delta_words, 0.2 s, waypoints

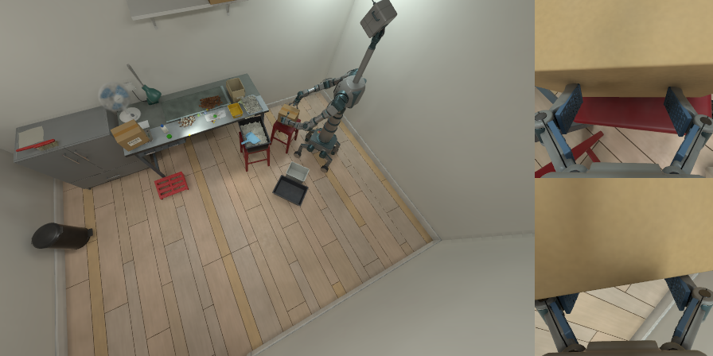R 400 1743 1729, -32 94 -10, -86 -24 45, 90. L 308 1747 1552, 19 71 67, 87 20 -46, 92. Base. Camera 2327, 4 92 40, 100 -5 0

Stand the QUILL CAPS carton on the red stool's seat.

R left 10 up 1 near 17 tipnear 1 tipleft 1 close 1 L right 5 down 3 away 7 tipaway 1 close 3 B500500500
